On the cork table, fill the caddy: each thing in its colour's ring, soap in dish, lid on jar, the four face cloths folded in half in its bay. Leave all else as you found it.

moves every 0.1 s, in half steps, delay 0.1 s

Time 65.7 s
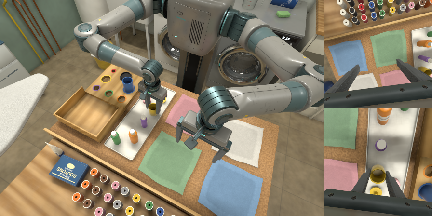C556 R490690378500600500415500553050e420618426 L529650309500600500415500553128e608595338

hold
R499498503500500500496
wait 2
R499486503
R499472503
R499444503
R499420503
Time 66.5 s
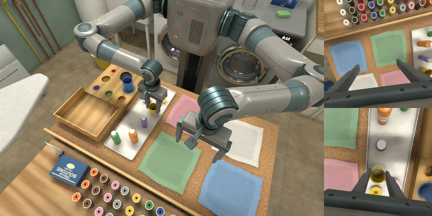C556 R490689378500600500415500553049e420617426 L529650309500600500415500553128e608595338

R499392503
R498378504
R487380514
R473398525
R446430547e453456552
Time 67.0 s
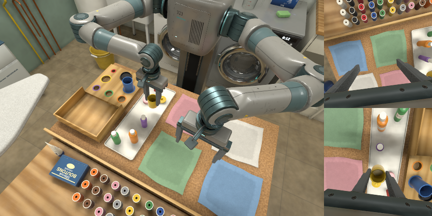C556 R489670378500600500415500553049e419606427 L529650309500600500415500553128e609595338

R419460564
R400482579
R392494586
R392498589
R392498589
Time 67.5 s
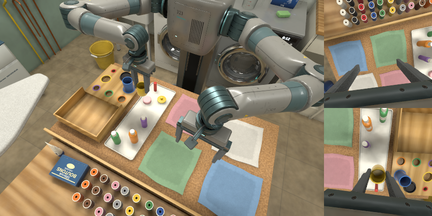C556 R475661389500600499415501553049e407601441 L529650309500600500415500553128e608595338

R392498589
R391498587e433508630
R391498587
R391498587
R392498589
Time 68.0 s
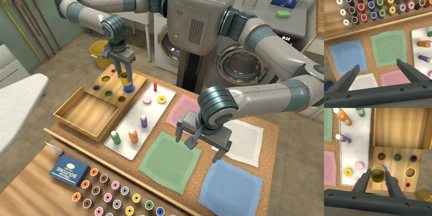C556 R453661406501600499415501553049e393603465 L529650309500600500415500553128e609595338

R392498589
R392500589
R392500586e480510635
R400506579
R413512570
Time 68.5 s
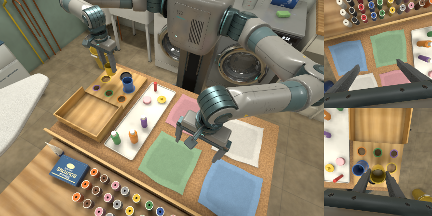C556 R432661422501600500415501553049e385606493 L529650309500600500415500553128e609595338

R436528553
R458544535 L501498502
R479560519
R493570508
R500578504
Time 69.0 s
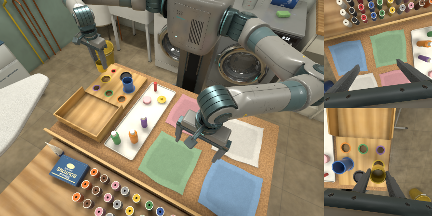C556 R419668432500600500415500553049e384610509 L529650309500600500415500553128e608595338

R502578503
R501568502
R501552502e500518500
R503532501
hold
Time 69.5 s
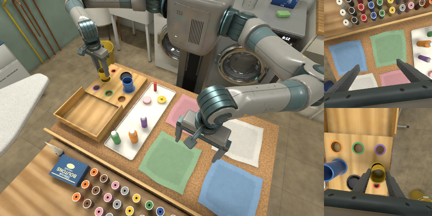C556 R419682433500600500415500553049e384616510 L529650309500600500415500553128e608595338

hold
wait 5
R502498499
hold
hold
R503498501
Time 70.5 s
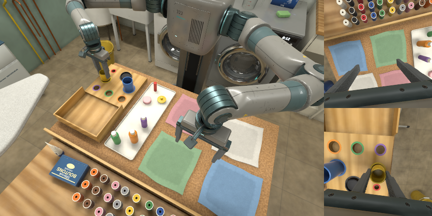C556 R419684432500600500415500553049e384616510 L529650309500600500415500553128e608595338

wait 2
R503504501
R503510501
R503518501
R501522502
R501522502
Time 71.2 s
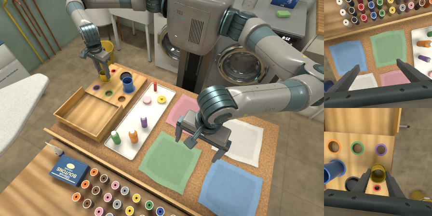C556 R419685432500600500415500553049e384617510 L529650309500600500415500553128e608595338

R501520502
hold
hold
hold
R501500502
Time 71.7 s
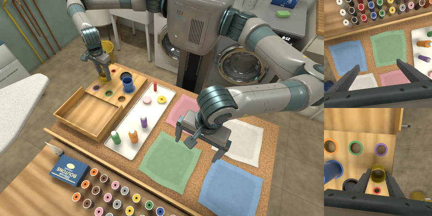C556 R419689432500600500415500553049e384618510 L529650309500600500415500553128e608595338

hold
hold
hold
R501498502500500500513
hold
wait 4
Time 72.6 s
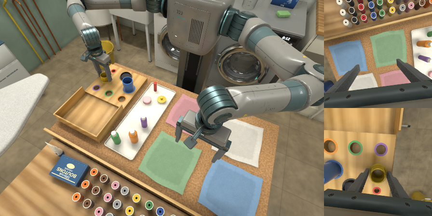C556 R419689432500600500415500553062e384619510 L529650309500600500415500553128e608595338

R502486499
R502472499
R503444501
R503420501
R505398502
R515390498e499452482 Le495504498
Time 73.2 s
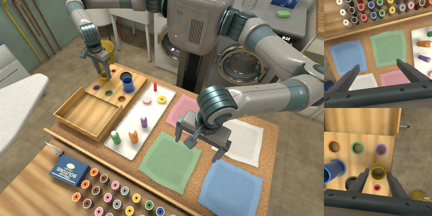C556 R419683432500600500415500553062e384616510 L529650309500600500415500553128e608595338

R543410492
R576438484
R606468477
R624484471
R632492469e512486378
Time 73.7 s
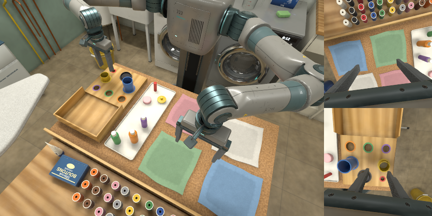C556 R428667430500600500415500553062e384609502 L529650309500600500415500553128e608595338

R635496470e522482368
R637498471e530482361
R637498471e540482356
R637498471
R637500471
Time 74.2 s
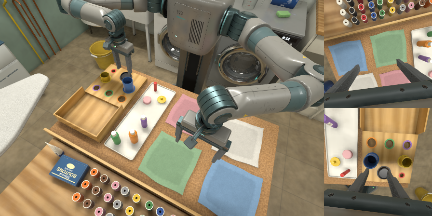C556 R454667424499600500415499553062e389605477 L529650309500600500415500553128e608595338

R636500472
R636500472
R626504475e577492372
R613510477e575496389
R584526482
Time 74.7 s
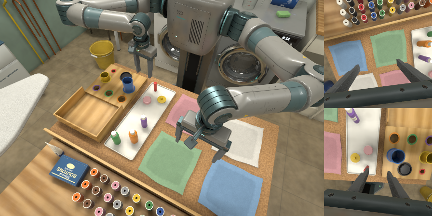C556 R480667418499600500415499553062e402603448 L529650309500600500415500553128e608595338

R554542490
R528560496
R512572500
R504578502
R501578502
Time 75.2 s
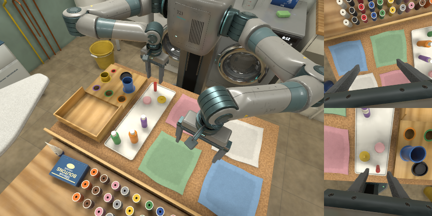C556 R491675415500600500415500553062e410608436 L529650309500600500415500553128e608595338

R501568502
R499554503
R499532503
R500516504
hold
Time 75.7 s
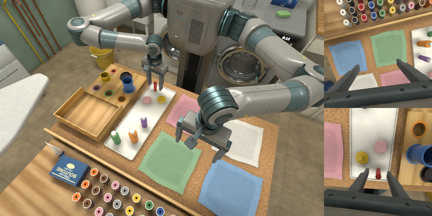C556 R492688415500600500415500553062e410618436 L529650309500600500415500553128e608595338

R501500502
hold
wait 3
R498498504
hold
hold
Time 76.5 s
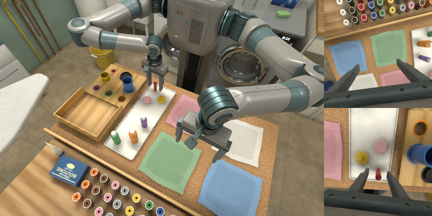C556 R492689415500600500415500553062e410619436 L529650309500600500415500553128e608595338

hold
hold
R501500502500500500497
hold
R501500502500500500497
R499498503500500500497
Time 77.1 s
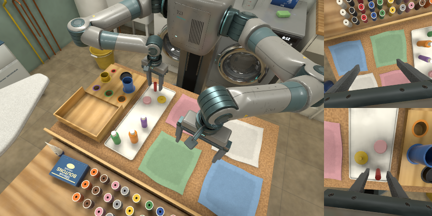C556 R492689415500600500415500553057e410619436 L529650309500600500415500553128e608595338

R499498503500500500497
R499498503498500501497
R499498503498500501497
R499498503500500500497
R499498503500500500497
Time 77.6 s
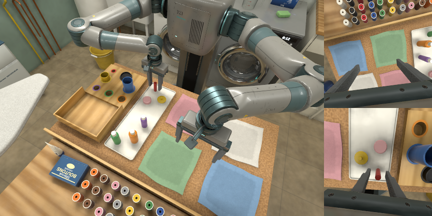C556 R491689415500600500415500553050e410619436 L529650309500600500415500553128e608595338

R501500502500500500497
R501500502500500500497
R501500502500500500497
R499498503500500500497
R499498503500500500497
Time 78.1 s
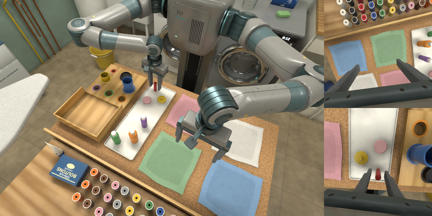C556 R492689415500600500415500553042e410619436 L529650309500600500415500553128e608595338

R499498503500500500497
R499498503500500500497
R499498503500500500497
R499498503500500500497
R501498502500500500497
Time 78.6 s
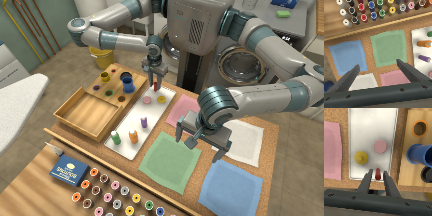C556 R491689415500600500415500553035e410619436 L529650309500600500415500553128e608595338

R501498502499500498497
R501500502499500498497
R499500503498500501497
R499500503498500501497
R499498503500500500497
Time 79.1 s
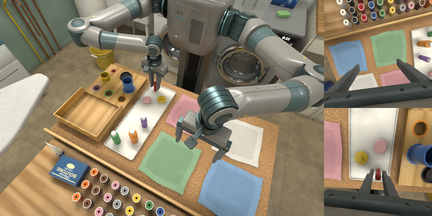C556 R491689415500600500415500553027e410619437 L529650309500600500415500553128e608595338

R499498503500500500497
R499498503500500500497
R499498503500500500497
R501498502500500500497
R501498502500500500497
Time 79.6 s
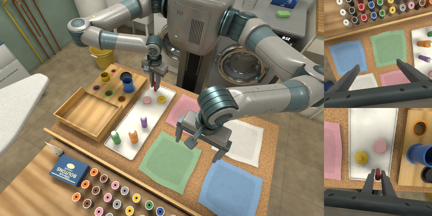C556 R491689415500600500415500553020e410619436 L529650309500600500415500553128e608595338

R501498502500500500497
R499500503500500500497
hold
R499500503500500500497
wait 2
R499486503e498486501
R499472503e500476500
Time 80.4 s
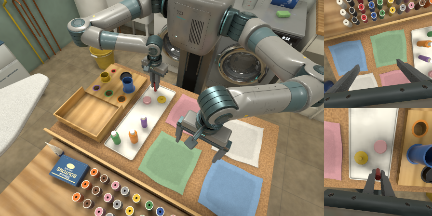C556 R491689415500600500415500553017e410619436 L529650309500600500415500553128e608595338

R499442503e498452501 Le495504498
R496420505
R477416516
R451428528
R420452545
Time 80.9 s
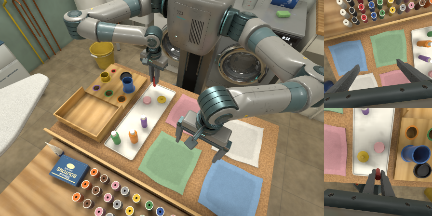C556 R490677416500600500415500553017e409610437 L529650309500600500415500553128e608596338

R397474558
R383490566e413498648
R378498569500500500500
R375500568
R376498570
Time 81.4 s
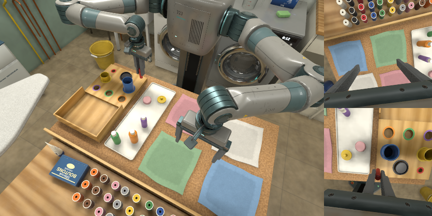C556 R470673427500600500415501553017e395607460 L529650309500600500415500553128e608596338

R375498568
R376498570e463512682
R374500569e479508678
R375500568
R385504565
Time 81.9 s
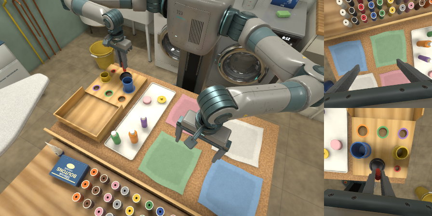C556 R445673439501600500415501553017e385610496 L529650309500600500415500553128e608596338

R397510558
R425526542
R451542528
R476548514
R492544507
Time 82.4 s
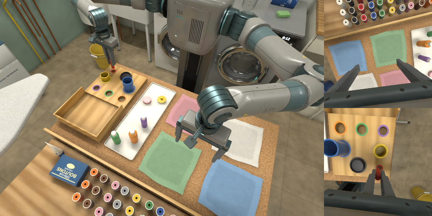C556 R428677448501600500415501553017e385613521 L529650309500600500415500553128e608596338

R498530504
hold
hold
hold
R503498501
hold
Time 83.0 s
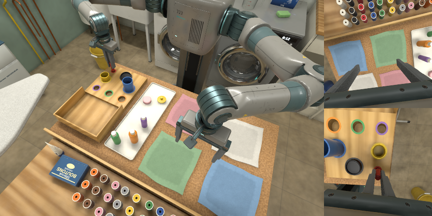C556 R428683449500600500415500553017e386615523 L529650309500600500415500553128e608596337

hold
R503504501
R502512499
R502518499
R503522501
R503522501
R501520502
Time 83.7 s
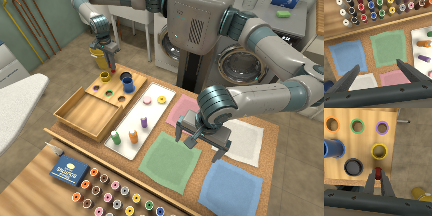C556 R428685449500600500415500553017e385616522 L529650309500600500415500553128e608596338

R501514502
hold
hold
hold
hold
hold
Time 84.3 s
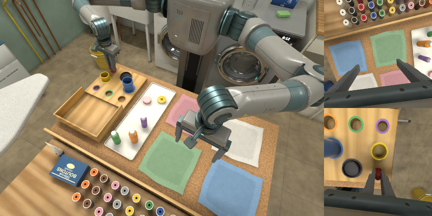C556 R428688449500600500415500553017e385617522 L529650309500600500415500553128e608596338

R503500501
hold
hold
R503500501500500500531
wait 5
R503486501
R503470501
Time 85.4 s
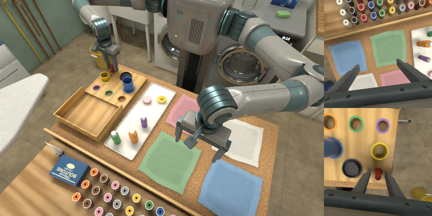C556 R428688449500600500415500553048e385617522 L529650309500600500415500553128e608596337

R503440501e498472497 Le495504498
R503416501
R503396494
R511392482
R529416454
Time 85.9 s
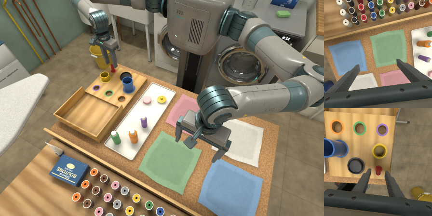C556 R428677448500600500415500553048e385613522 L529650309500600500415500553128e608596337

R545446424e493468382
R559474398
R566488385
R572494379
R573498378
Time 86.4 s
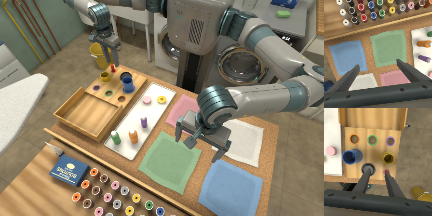C556 R436666434500600500415500553048e384607501 L529650309500600500415500553128e608596337

R573498378e532494342
R573498376e538490352
R571498377 Le496494500
R571498377
R571498377
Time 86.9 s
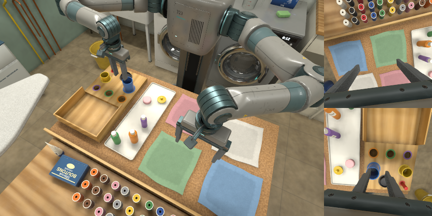C556 R449666410500600501415500553048e391605470 L529650309500600500415500553128e608596338

R571498377
R571498377
R571498377
R571500377
R571500377
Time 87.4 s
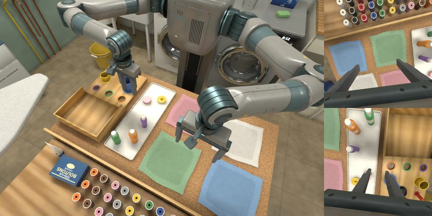C556 R463666386500600501415499553048e403604445 L529650309500600500415500553128e609595338

R568500381
R565504387
R550516410
R535532436
R519552464e530530472
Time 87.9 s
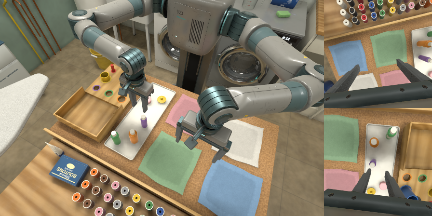C556 R476667363500600501415499553048e420605426 L529650309500600500415500553128e609595338

R507568484e514536485
R502578496
R500580500
R501570502
R499556503
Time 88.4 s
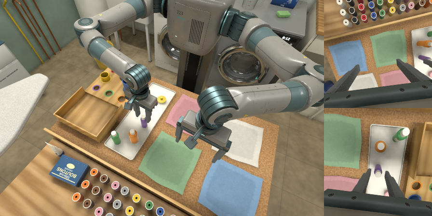C556 R479679358500600500415500553048e424611423 L529650309500600500415500553128e608595338

R499534503
hold
hold
hold
hold
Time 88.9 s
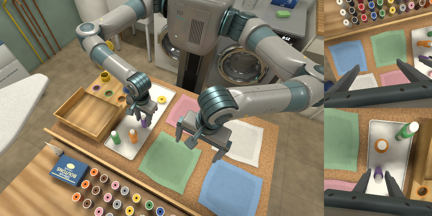C556 R479687358500600500415500553048e424616423 L529650309500600500415500553128e609595338

hold
hold
hold
R498496504
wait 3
R499498503
hold
hold
R499498503500500500496
hold
R499498503500500500496
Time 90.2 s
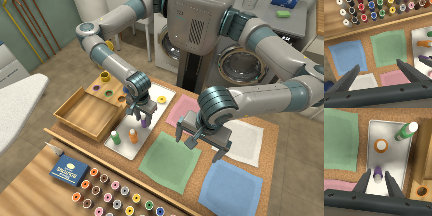C556 R479687358500600500415500553046e423616423 L529650309500600500415500553128e609595338

R499498503500500500496
R499498503500500500496
R499498503500500500496
R499498503500500500496
R499498503500500500496
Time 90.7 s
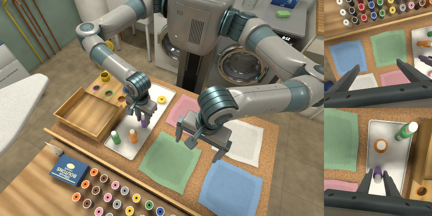C556 R479687358500600500415500553036e423616423 L529650309500600500415500553128e609595338

R499498503498500501496
R501498502498500501496
R499498503500500500496
hold
R499498503499500498496
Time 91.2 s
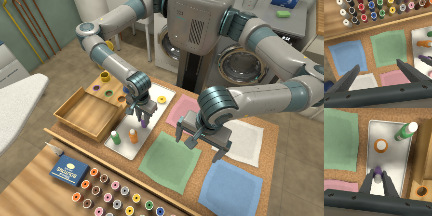C556 R479687358500600500415500553029e424615423 L529650309500600500415500553128e609595338

hold
hold
R499498503500500500500
hold
hold
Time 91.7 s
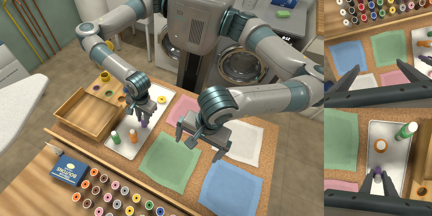C556 R479687358500600500415500553029e423616423 L529650309500600500415500553128e609595338

hold
R499486503
R499470503
R499440503
R500414504
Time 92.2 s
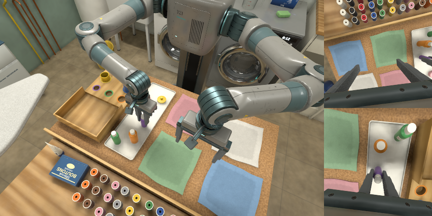C556 R478685358500600500415500553029e423615423 L529650309500600500415500553128e609595338

R496396509
R485392518
R459414537
R431444557
R410474576
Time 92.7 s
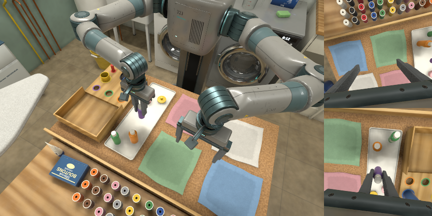C556 R475667361500600500415500553029e421605425 L529650309500600500415500553128e609595338

R395488587
R391496592
R390498594
R392498593e424506610
R390498594e431502613
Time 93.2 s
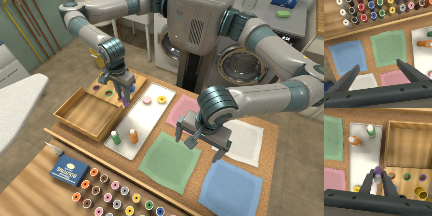C556 R455665377500600499415501553029e405604443 L529650309500600500415500553128e609595338

R390498594
R390498594
R390498594
R390498594
R390498594
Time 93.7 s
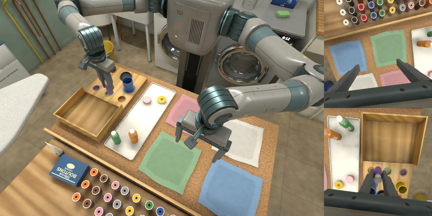C556 R434665395500600499415501553029e392605466 L529650309500600500415500553128e609595338

R392498593e468506619
R398502588e474508613
R407508580e482506602
R429524561
R452540541
